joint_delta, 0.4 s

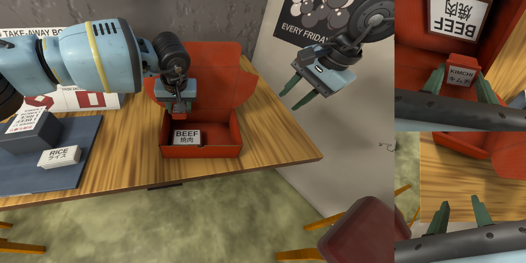R joints 151 51 -111 99 -74 72 -76, 571 -256 183, 18 19 -97, 83 49 25, 41. L joints 133 16 -102 81 -93 76 -114, 622 60 98, 24 1 -97, -1 100 1, 51. Torso joints 291. Base. Head 0 50. Camera 226 0 457, 64 0 -77, 0 -100 0

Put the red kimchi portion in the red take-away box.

R502500501500501501500500 L468494465497475453514497 T499 B500500500
